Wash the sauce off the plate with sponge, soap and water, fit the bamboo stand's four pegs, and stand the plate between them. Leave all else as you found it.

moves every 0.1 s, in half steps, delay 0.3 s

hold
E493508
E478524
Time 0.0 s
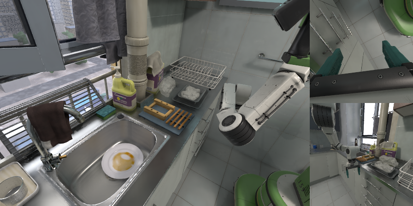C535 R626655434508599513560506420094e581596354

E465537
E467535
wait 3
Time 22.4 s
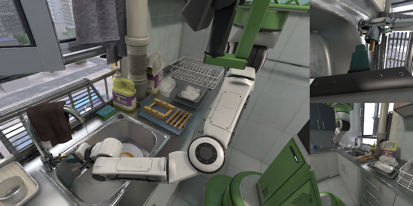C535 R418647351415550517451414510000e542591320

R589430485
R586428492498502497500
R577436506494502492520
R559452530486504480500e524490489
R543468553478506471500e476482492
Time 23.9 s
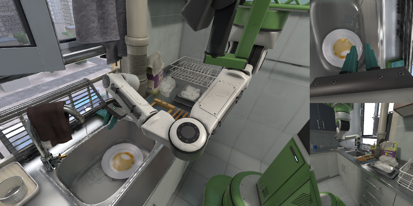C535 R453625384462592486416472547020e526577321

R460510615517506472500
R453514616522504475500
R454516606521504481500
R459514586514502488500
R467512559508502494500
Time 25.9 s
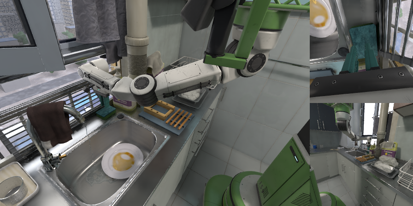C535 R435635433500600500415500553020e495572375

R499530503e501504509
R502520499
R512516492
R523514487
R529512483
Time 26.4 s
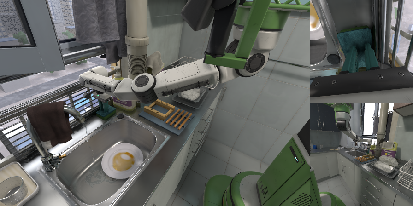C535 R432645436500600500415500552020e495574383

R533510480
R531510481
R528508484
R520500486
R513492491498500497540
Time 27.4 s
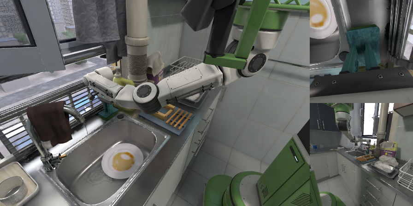C535 R440643431499600500415499552020e498578372

R498492501500500500538
hold
hold
R499498498
hold
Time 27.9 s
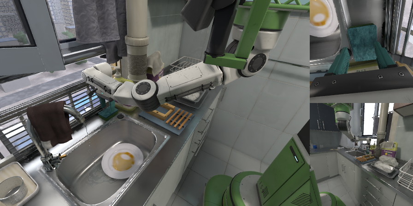C535 R439638431500600500415500552065e497575372

hold
hold
hold
hold
hold
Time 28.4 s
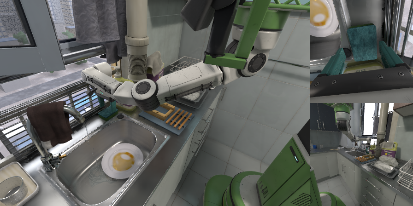C535 R439638431500600500415500552080e497575372

hold
hold
hold
hold
hold
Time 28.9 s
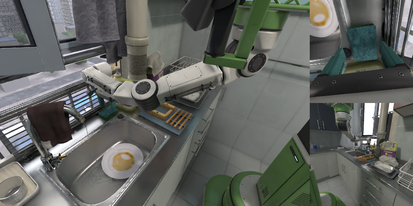C535 R439638431500600500415500552080e497575372

hold
hold
hold
R501514504500504500500
R500528507500506500500
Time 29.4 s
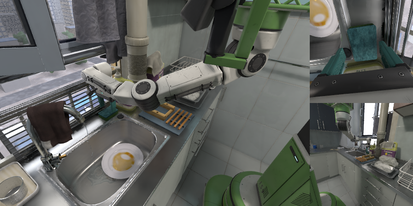C535 R439638431500600500415500552080e497575372

R499540506
R499542503500502500500
R501538502
R500528500
R500516500
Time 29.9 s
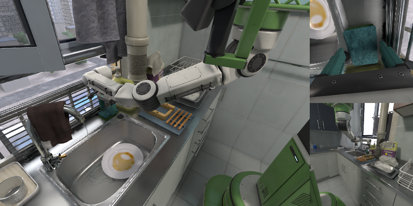C535 R439644432500600500416500554080e497577374

hold
hold
R502498499500500500460
R502498499500500500460
R500498500500500500460
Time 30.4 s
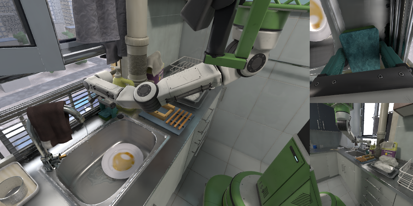C535 R439650433500600500416500555080e498580376

R500500500
hold
R500500500500500500462
hold
hold
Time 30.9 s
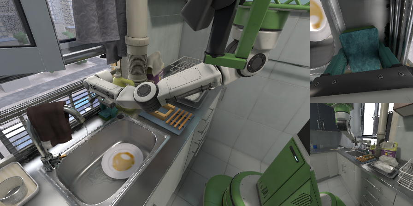C535 R439649433500600500416500555067e498580376

R502500499
hold
hold
hold
hold
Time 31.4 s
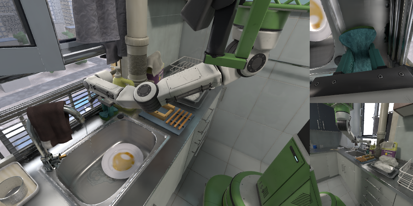C535 R439649432500600500416500555036e498580376

R501490497
R501474494e495486486
R502450489e493478476
R503432483498502501500e493472468
R503418476499510503500e493468461
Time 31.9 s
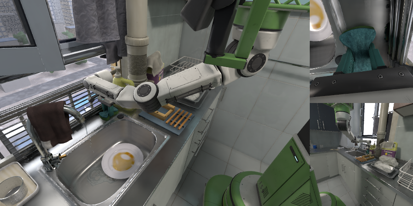C535 R439648432500600500416500555036e498579376

R504414471498518504500
R504406463493530507500
R502402460490540510500
R500404461489548512500
R499414470489550515500
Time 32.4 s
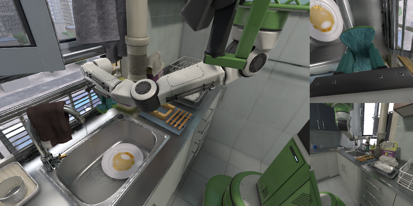C535 R440629426497600499422499562036e497572367

R495428489487550521500e497448468
R491442508488548525500
R489452522490546528500
R488456528493546529500
R489460530493544529500
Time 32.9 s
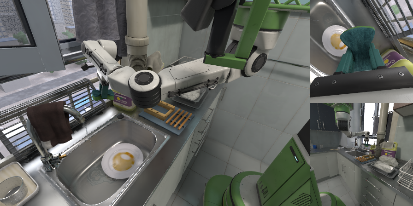C535 R439606420480598493456498590036e496559355

R486464533495542528500
R477466545496542527500
R467470561498546526500
R454476582500550524500
R444482596503548522500
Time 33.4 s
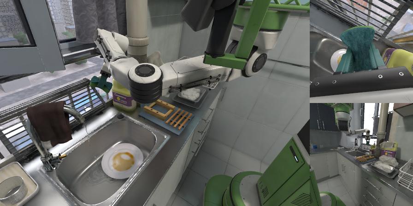C535 R436596427453588500496498600036e496552352

R452488600504542517500
R470492595503534512500e486500551
R494496584503520508500
R514498570502508503500
R524498561
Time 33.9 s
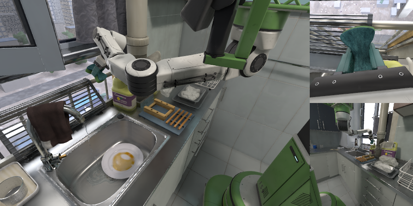C535 R424591450442578523537500593036e493552361

R529498553503502501500
R530498540
R528500527500500500500
R522500511
R514502503
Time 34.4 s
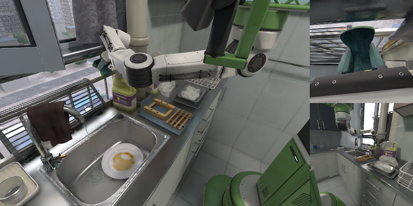C535 R428590467442576528544500590036e490551372

R506502498
hold
R502498499
hold
hold
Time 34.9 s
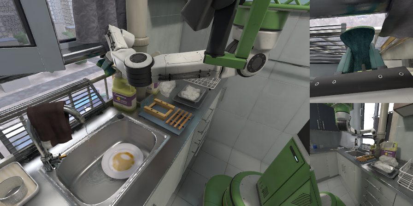C535 R432591470442576528543500590036e490551374

hold
hold
hold
hold
hold
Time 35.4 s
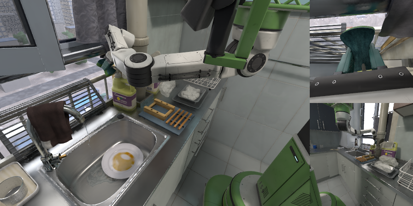C535 R432590469442577528543500590036e490551374

hold
hold
hold
hold
hold
